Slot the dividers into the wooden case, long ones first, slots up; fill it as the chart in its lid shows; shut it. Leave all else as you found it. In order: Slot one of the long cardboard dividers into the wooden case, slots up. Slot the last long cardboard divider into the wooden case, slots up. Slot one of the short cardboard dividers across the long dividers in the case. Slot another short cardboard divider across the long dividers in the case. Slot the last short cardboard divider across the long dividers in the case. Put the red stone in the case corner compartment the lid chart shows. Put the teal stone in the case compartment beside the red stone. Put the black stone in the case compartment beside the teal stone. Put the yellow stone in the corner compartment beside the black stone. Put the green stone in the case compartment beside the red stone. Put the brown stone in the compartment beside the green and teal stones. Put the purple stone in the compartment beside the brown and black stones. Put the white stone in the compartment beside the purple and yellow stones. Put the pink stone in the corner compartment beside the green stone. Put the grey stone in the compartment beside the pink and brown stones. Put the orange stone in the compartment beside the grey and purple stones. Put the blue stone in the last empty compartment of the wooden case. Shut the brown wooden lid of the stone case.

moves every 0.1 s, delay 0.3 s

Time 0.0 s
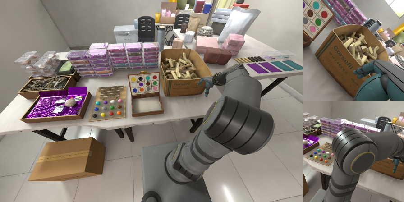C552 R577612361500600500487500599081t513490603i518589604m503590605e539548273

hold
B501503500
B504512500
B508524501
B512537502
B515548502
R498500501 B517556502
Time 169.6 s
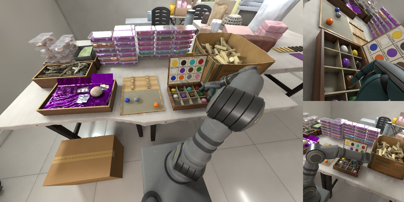C551 R577610352500600501421500561025t513514604i513566605m505537556e547546284

R423501502
R424501502
R424501502
R424501502
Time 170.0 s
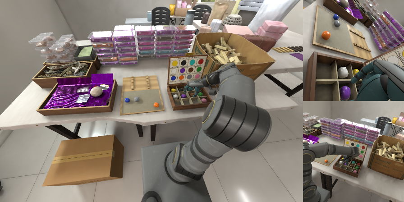C551 R554608353500600500421500561025t513514604i513565605m505537562e539544273

R424501502
R424501502
R423501502
R423501502
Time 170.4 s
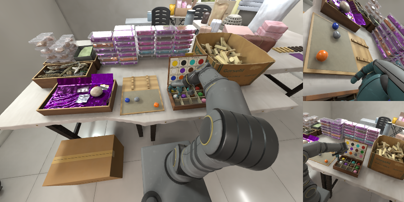C551 R531609354500600500421500561025t513514604i513565605m505536562e536543266

R423501502
R424502502
R428505502
R434510502
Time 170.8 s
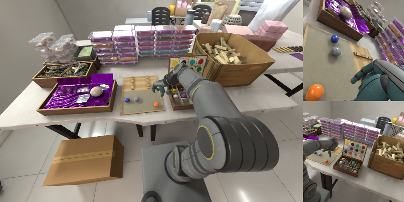C551 R507609354500600499421501561025t513514604i513565605m505536562e535543265

R451515501
R469519501
R485515501
hold
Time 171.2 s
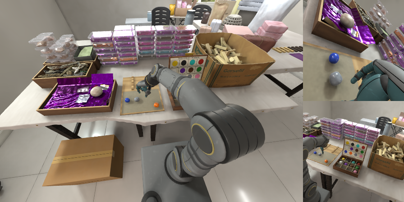C551 R484610355501600499421501561025t513514604i513565605m505536562e533543270

hold
R500501500
hold
hold
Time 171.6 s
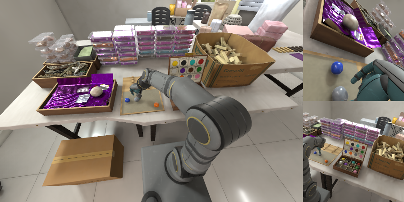C551 R476615355500600500421500561025t513514604i513565605m505536562e532544275

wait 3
R502499500
hold
hold
R501500501
hold
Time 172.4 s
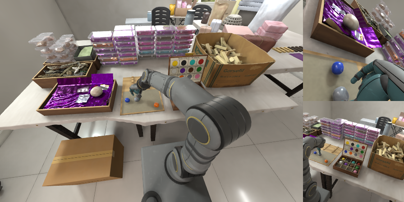C551 R476616355500600500421500561025t513514604i513565605m505536562e532544275

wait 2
R500508501
R500516501t500503500i500498500
R500521501t500505500i500495500
R500520501
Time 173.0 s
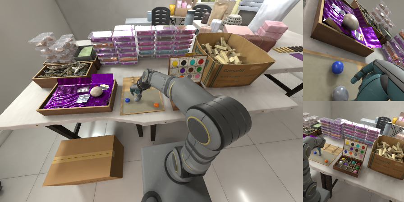C551 R477616355500600500421500561025t513514604i513565605m505536562e532544275

R500513501t500504500i500496500
Rt500504500i500496500
R501503500i500496500
Rt500501500i500498500
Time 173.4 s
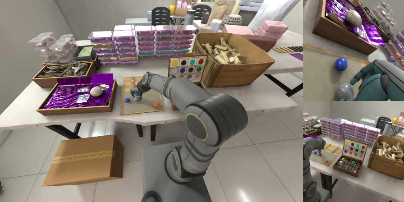C551 R476621355500600500421500561019t513517604i513562605m505536562e532544277

R501501500t500505499i500495499m500500498
Rt501507498i501493498m500500497
R500499500t501508498i501491498
R500493500t500508499m500500497
R501484500
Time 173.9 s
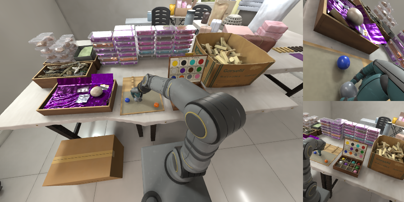C551 R476623355500600500421500561016t513519605i513560605m505536561e532544278

R504467501m500500497
R512455500
R529457499
R548468498t501508498m500500498
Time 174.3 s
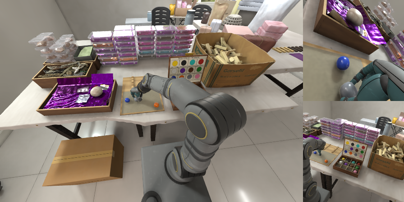C551 R476621355500600500421500561015t513520605i513559605m505537558e532544277

R563483497
R570492497
R573497497m500501498
R574499497
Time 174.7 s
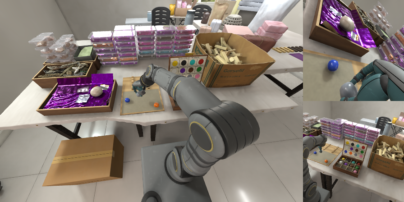C551 R483609355500600500421500561015t512520605i513559605m505537555e533543270

R574500497
R574501496
R574501496
R574500496
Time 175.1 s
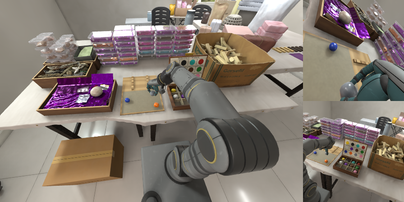C551 R505607354499600500421500561016t512520604i513559605m505537553e535543264

R574500497
R574500497
R574500497
R574501496
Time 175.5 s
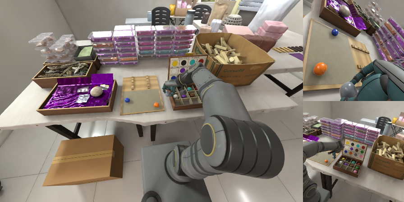C551 R525607353499600500421499561016t512520604i513559605m505538553e536543264

R572503496
R568505497
R553510498
R535513499
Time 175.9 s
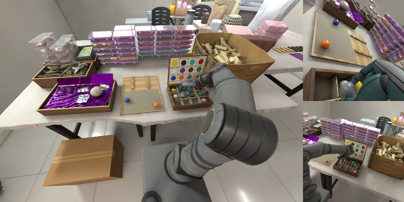C551 R550607352499600500421499561016t512520604i513559605m505538553e539543270

R518512499
hold
hold
hold
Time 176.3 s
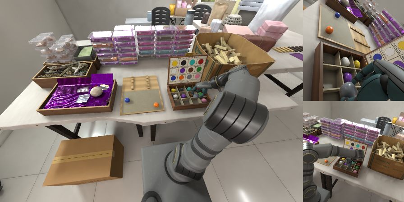C551 R567609351499600500421500561016t512520604i513559605m505538553e543545279

hold
hold
hold
hold
R499500501
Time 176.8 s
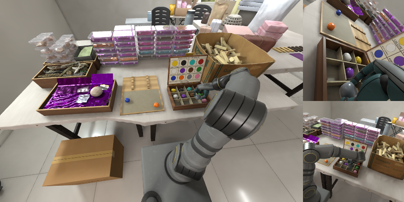C551 R570612350500600500421500561016t512520604i513559605m505538553e544545280

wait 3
R500506500
R500514500
R500522500
R500527500
R500526500
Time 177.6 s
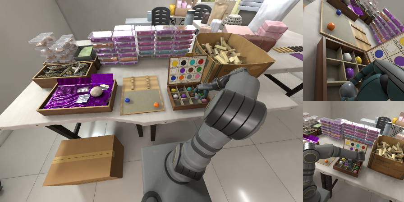C551 R570612351500600500421500561016t512520604i513559605m505538553e543545280

R500521500t501506499i500494499
R501514500t500502500i500498500
R501508501t500499500i500501500
Rt500499500
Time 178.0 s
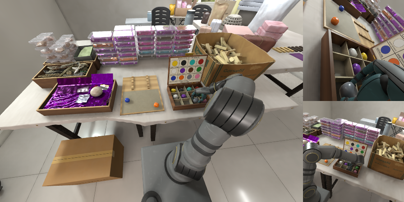C551 R570620350500600500421500561016t512520604i513559605m505538553e544545282

Rt500499500i500501500
hold
hold
R500492500
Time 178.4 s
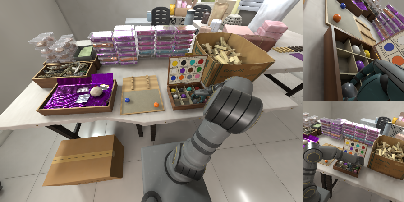C551 R570623351500600500421500561017t512519605i513560605m505538553e545546284

R499483500t500497500i500502500
R494466499t500494500i501505500
R486454499i500503500m500499504
R467459497t500497500i500502500m500499506
R448473495m500499506
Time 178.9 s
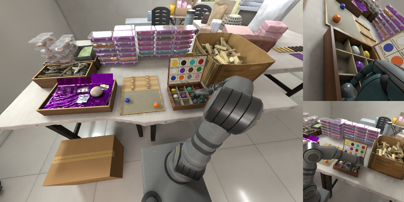C551 R570622351500600500421500561018t512519605i513561605m505538553e545546283

R433488493m500500505
R425497492m500500504
R423500492e483500462
R423502492
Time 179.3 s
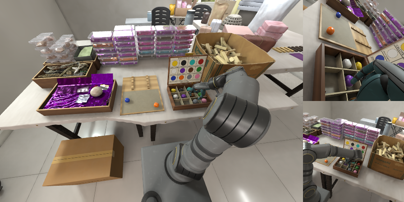C551 R562609350500600500421500561024t512514605i513564605m505536558e541544275

R423502492
R424503492
R427507492
R433511493
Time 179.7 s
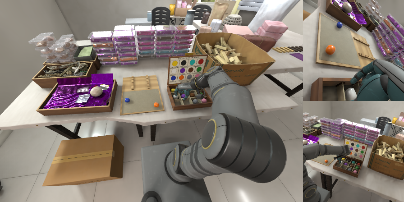C551 R539609347500600500421500561024t512513605i513565605m505536562e536543263

R450517494
R468519497
R485516498
hold
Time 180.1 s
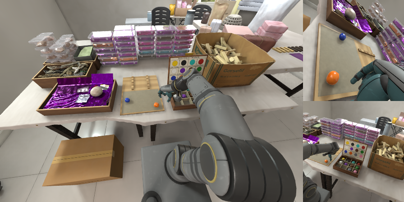C551 R516610345500600500421501561024t512513605i513565605m505536562e534544256

hold
hold
hold
hold
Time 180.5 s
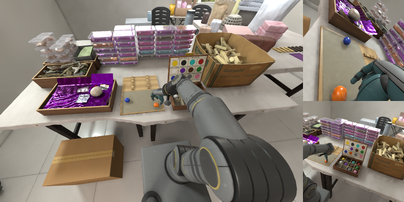C551 R508615344500600500421500561024t512513605i513565605m505536562e534544256

hold
R500508501
R500516501t501503500i500498500
R500521500t501505500i500495500
R500519500t500505500
R501513500t500505500i500496500
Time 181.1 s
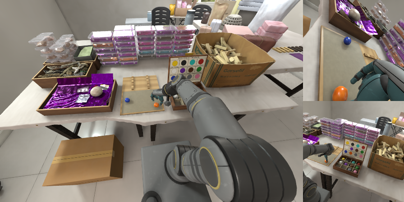C551 R508616344500600500421500561024t512513605i513565605m505536562e534544256

Rt500504500i500496500
R501503501t500501500i500499500
Rt500504499i500495499m500500499
Rt501508498i501492498m500500497
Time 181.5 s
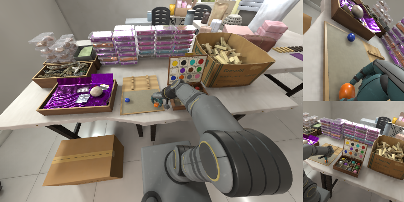C551 R508621344500600500421500561018t513518605i513560605m505536562e534544259

hold
Rt500508498i500492498m500500497
Rm500500497
R500496500i501492499
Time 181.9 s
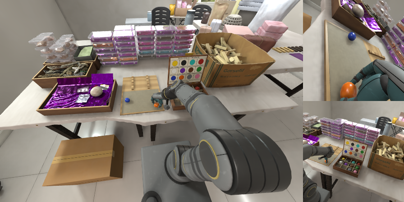C551 R508623344500600500421500561016t513519604i513559605m505536561e534544259

R500489500t500508499m500500497
R502475501
R506459501
R519455503m500500498
